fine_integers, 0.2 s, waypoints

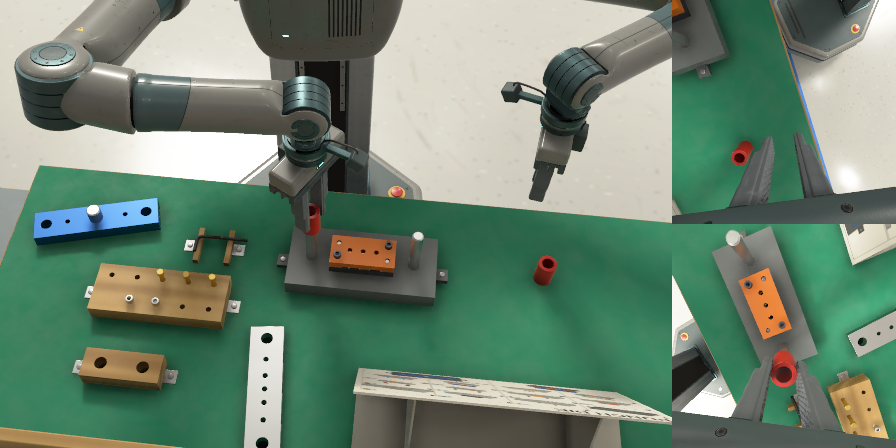R 502 -23 1008, 0 0 -100, 79 -61 0, 31. L 435 367 987, 0 0 -100, -95 31 0, 28. Base. Camera 1268 0 2117, -56 1 -83, 2 100 0
50174,-2341,100772,-28169,-13790,6,3076,43550,36654,98731,-18493,25355,39,2750,0,0,0

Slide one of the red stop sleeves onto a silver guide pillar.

50178,-2338,99791,-28168,-13789,0,2078,43534,36657,98738,-18485,25341,44,2750,-9,-15,-2
